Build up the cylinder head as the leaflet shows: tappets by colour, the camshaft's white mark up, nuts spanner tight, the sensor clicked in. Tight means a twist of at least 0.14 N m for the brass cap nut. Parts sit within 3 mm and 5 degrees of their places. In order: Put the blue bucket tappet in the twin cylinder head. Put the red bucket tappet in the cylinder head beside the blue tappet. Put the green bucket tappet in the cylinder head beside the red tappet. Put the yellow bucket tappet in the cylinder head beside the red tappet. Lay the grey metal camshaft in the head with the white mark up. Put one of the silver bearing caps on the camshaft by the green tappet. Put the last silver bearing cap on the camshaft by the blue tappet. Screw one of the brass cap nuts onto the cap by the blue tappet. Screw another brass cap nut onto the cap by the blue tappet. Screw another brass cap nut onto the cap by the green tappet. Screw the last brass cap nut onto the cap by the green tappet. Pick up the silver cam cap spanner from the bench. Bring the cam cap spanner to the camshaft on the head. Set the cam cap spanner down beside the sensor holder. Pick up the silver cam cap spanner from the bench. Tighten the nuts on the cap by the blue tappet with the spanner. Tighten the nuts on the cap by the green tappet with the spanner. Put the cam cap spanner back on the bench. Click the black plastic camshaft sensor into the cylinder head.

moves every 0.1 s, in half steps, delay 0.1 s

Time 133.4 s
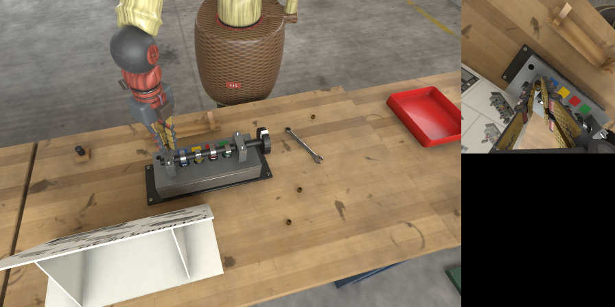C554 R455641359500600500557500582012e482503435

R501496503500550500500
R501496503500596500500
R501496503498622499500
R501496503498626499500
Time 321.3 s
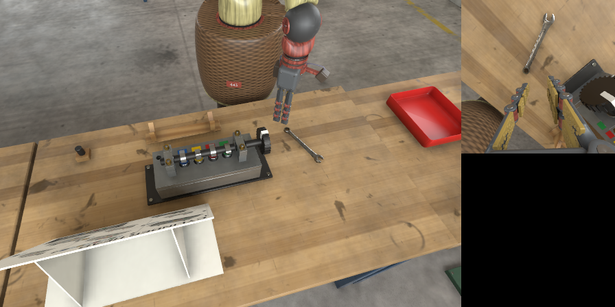C554 R537648398501600499461500408036e520492455

R370464541500420504500
R367470538502418505500
R365474532502416505500
R363476527500416504500
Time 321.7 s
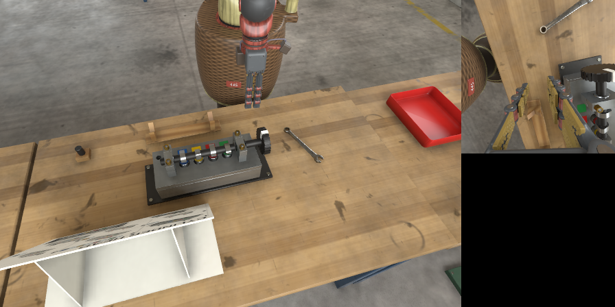C554 R511641406501600499515499401036e508486466

R360478519500414504500
R359482515500414504500
R358486508502412505500
R358488502502412505500
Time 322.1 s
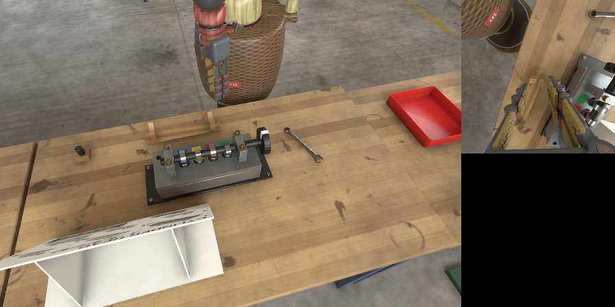C554 R484637410501600499568498426036e499484471

R359488495500412504500
R359490491500412504500
R359494484500412504500
R360496476502414505500
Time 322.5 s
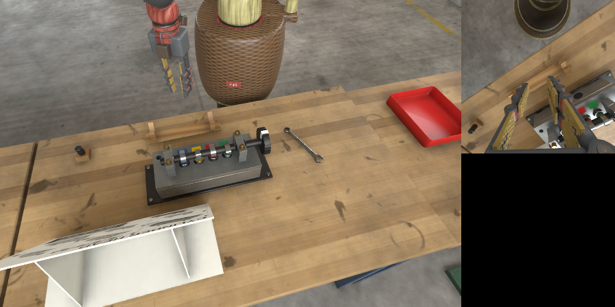C554 R457635409502600499598498479036e488485469

R363498469500414504500
R365502465500416504500
R367506460500416504500
R370508454500418504500
